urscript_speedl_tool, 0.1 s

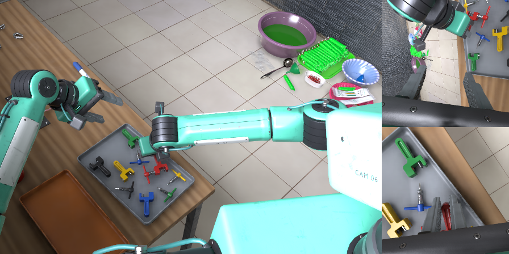R -16 920 649, -13 92 37, 94 0 34, 14. L -135 714 621, 60 70 38, -66 70 -26, 60. Camera 964, 8 77 63, 100 -10 0

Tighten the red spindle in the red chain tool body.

speedl(in_tool([-0.001, 0.000, 0.004, 0.00, 0.00, 0.00]), a=5) # right
rq_move(254) # right
speedl(in_tool([0.000, -0.003, 0.003, 0.00, 0.00, 0.00]), a=5) # left
rq_move(115) # left
